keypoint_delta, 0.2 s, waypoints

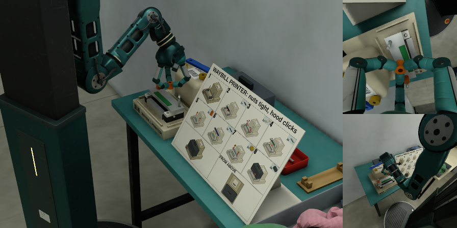R -2 845 1444, 0 100 1, -94 -1 34, 15, tips 0 -15 135, 14 8 135, -14 8 135. Base. Camera 994, 0 55 83, 100 0 0

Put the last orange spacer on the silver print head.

R526500481487499501516500494t500503498i494497496m506495496
